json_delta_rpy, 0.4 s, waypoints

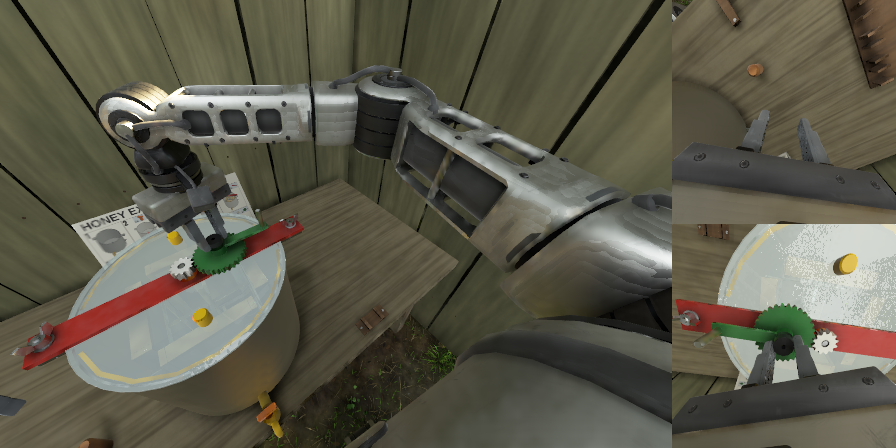R 459 30 364, 0 0 -100, -53 85 0, 26. L 425 422 195, -1 0 -100, 59 81 0, 40. Base. Head -28 44. Camera 112 -39 663, 64 -34 -69, -47 -88 0

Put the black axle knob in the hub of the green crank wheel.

{"right": {"position": {"x": 0.6, "y": -2.1, "z": -1.1}, "rotation": {"roll": 0.0, "pitch": 0.0, "yaw": -50.2}, "grip": 0.00}, "left": {"position": {"x": 0.2, "y": 0.0, "z": -0.1}, "rotation": {"roll": 0.2, "pitch": 0.0, "yaw": -0.1}}, "base": {"forward": -0.3, "left": 0.0, "turn_left": 0.0}}
